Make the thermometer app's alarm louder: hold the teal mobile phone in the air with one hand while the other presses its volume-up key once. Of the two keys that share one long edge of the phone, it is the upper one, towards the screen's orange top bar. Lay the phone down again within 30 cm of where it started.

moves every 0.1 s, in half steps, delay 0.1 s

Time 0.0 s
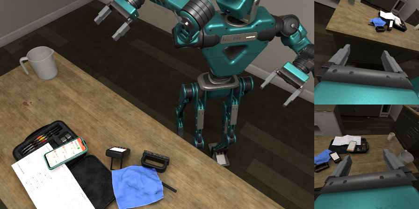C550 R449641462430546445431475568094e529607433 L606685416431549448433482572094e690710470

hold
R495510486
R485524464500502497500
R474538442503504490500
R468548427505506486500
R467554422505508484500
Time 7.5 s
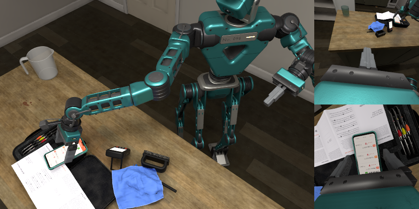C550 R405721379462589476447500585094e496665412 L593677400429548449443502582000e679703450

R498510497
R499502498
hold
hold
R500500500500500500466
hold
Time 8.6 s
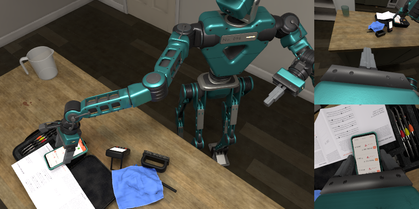C550 R404723378462589475447501585078e495666413 L593677400429548449443502582000e679703450

hold
R503474500 L492496489499502498500
R509446498500502497500 L482492476498504497500
R524422495501508494500 L478490467494506495500
R540410490502516489500 L475488464488508494500
R558414487502524483500 L473486460486510491500
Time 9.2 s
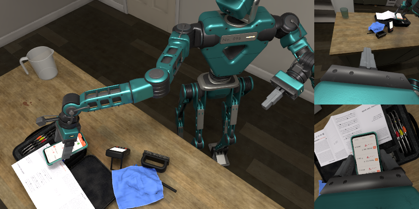C550 R409708377465591478452502588078e499658412 L588675393428548450447508584000e674700445

R572426483504528479500 L469488458484512489500
R583438480504530479500 L466488455486512491500
R590448477504530479500 L466488455486512491500
R596456475505530476500 L468488457484510489500
R599464476505530476500 L466488455484510489500
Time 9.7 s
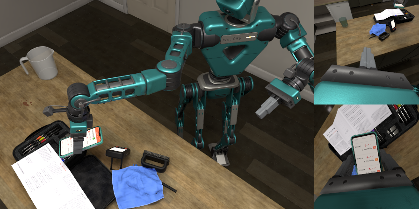C550 R429693372477597489476506597078e507650410 L580672382427549451457523587000e668695438

R601470474503532478500 L466490455486512491500
R604476472503532478500 L466490455486512491500
R607480472505530476500 L466492458484512489500
R607482472505530476500 L466492458483512490500
R607486472505530476500 L466494455484512492500
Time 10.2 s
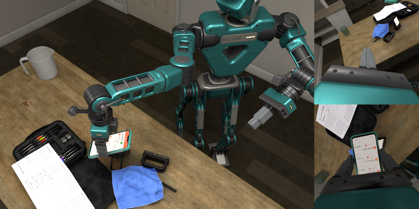C550 R460685364498600497510503599078e519644410 L569669369427549453472541587000e657687430

R607488470505530476500 L466496455486510491500
R606490471503530478500 L465498456484510489500
R606492471503530478500 L463498458484512489500
R607494472505530476500 L463500458486512491500
R606496471503530478500e532480506 L463502458486510491500
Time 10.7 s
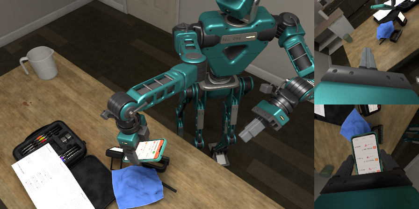C550 R490683356519598499538494592078e529642410 L559669356426549454486555582000e645679426

R606496471503530478500 L467504462488508491500
R606496471504530479500 L470504467491506494500
R604498469504532479500 L477504472
R604500469503530478500 L482504479
R601500472504526479500 L489504488
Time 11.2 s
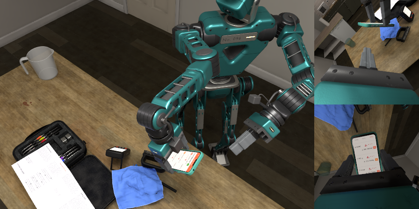C550 R516682349535593495559482579078e537640412 L552670348426550455493561579000e636674424

R592500473502524483500 L494502495
R569502478502514489500 L498500497
R545502486501506494500
R521500494
R506498498
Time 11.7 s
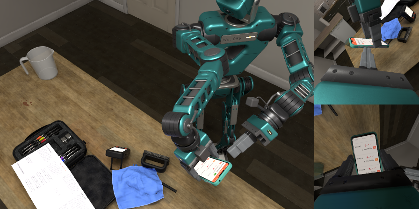C550 R535683343544589491567474570078e544640413 L551671347426550455492561579000e634673424

R500498500
R500500500 L500500500
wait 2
R500498500
hold
L499500498
L494502492
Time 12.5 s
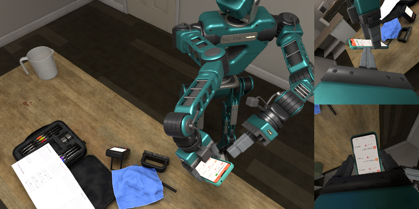C550 R536683343544589491567474570078e544640413 L551671347426550454492561579000e633673424

L489504486501498502500
L485506484
L484506485
L488506487
L491504492
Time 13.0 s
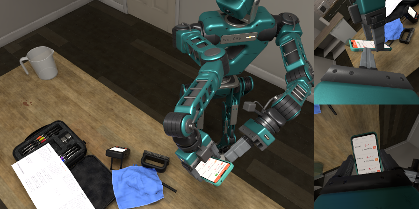C550 R535683343544589491567474570078e544641413 L547672343426549454491560579000e627670424

L495502494
L496502495
L504500502
L510498510
L519494518
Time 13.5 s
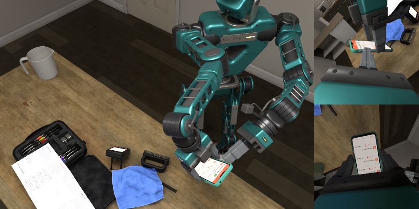C550 R535683343544589491567474569078e544641413 L547672343426549454491560579000e628671424

L521492522
L515496516
L505498506
hold
hold
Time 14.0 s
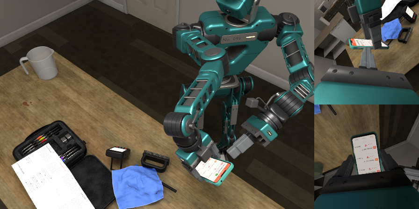C550 R536683343544589491567474570078e544640413 L550671346426549454491560579000e633673424

L500500500
hold
R484498505498498501500 L510492507
R455494514500496503500 L532478519
R428492521498490507500 L549468528e546510501
R409492528496480515500 L554464535
R397494532497472520500 L548468531502500499540
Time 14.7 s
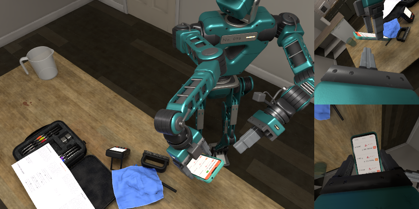C550 R524682346541591492563478574078e540640412 L558666351426549454491561579000e642675425

R396494531496470521500 L538474524502500499540
R393498530496470521500 L524482515500502500540
R396498531497470522500 L510494507500502500540
R394498529497470522500 L501500502500500500540
R394500529496470521500 L500500500500500500540
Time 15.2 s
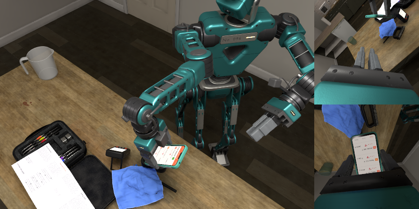C550 R495681355523597498543491590078e529640411 L565661355426550454492560579024e648674425

R393502530496470521500 L500500500500500500540
R394504529497470522500 L500500500500500500540
R394506529495470524500 L500500500500500500540
R396510528494470522500 L500500500500500500538
R396512528496470521500 L500500500
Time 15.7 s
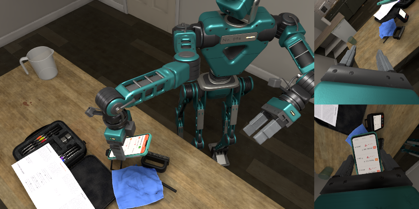C550 R466683363503600498516502599078e519642410 L565661355426550454492560579069e648674425

R395514526497470522500
R396518528497468522500
R398522527497468522500
R399528526494470522500
R404534525494470522500
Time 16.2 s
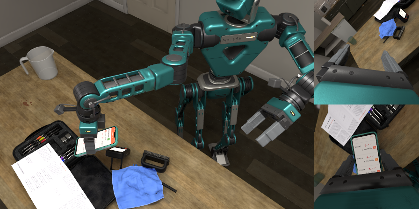C550 R437688370483598492486505599078e508646411 L565661355426550454492560579094e648674425

R407542522497470522500
R411550522497470522500
R419560518496470521500e469526506
R431568514496472521500e474524505
R448572511496476518500e481534502
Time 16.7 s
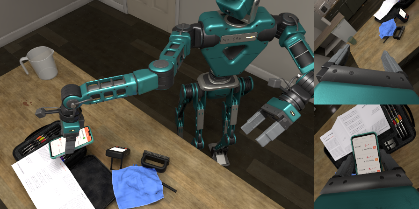C550 R412702376468593482457503590078e499653412 L565661355426550454492560579094e648674425

R463570508495482514500e486538501
R478564504498490507500e487534502
R490554503500496503500e490526503
R496542501
R498530501
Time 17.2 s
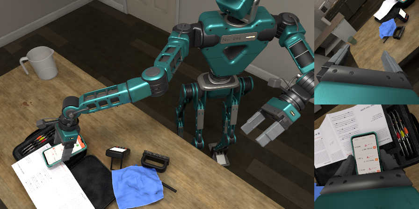C550 R404720378462589476447500585078e495661413 L565661355426550454492560579094e648674425

R500518500
hold
hold
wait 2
R502502499500500500516
hold
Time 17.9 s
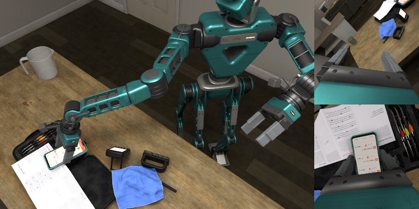C550 R404723378462589476447500585078e495663413 L565661355426550454492560579094e648674425

hold
R500502500
hold
hold
R505488504
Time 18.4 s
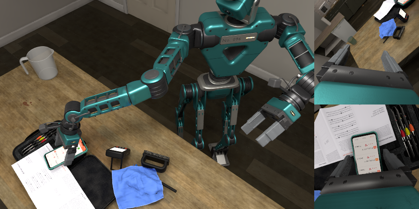C550 R404723378462589476447501585094e495663413 L565661355426550454492560579094e648674425

R514466509
R522444513
R526430518
R525432516
R520444513
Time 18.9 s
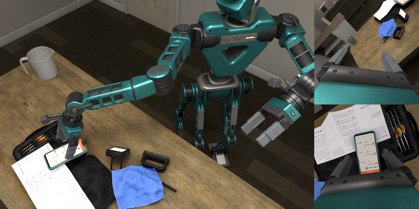C550 R409710381462589475447501585094e503653411 L565661355426550454492560579094e648674425

R512464509
hold
R500498500
hold
hold
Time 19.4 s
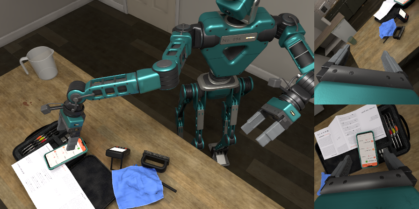C550 R412704383462589476447501585094e505650411 L565661355426550454492560579094e648674425

hold
hold
hold
hold
hold
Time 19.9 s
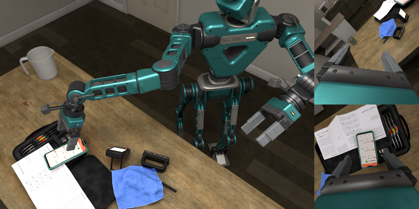C550 R412704383462589476447501585094e505650411 L565661355426550454492560579094e648674425

hold
hold
hold
hold
hold
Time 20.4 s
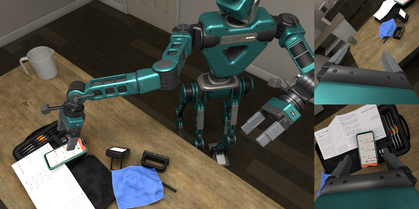C550 R412704383462589476447501585094e505650411 L565661355426550454492560579094e648674425

done
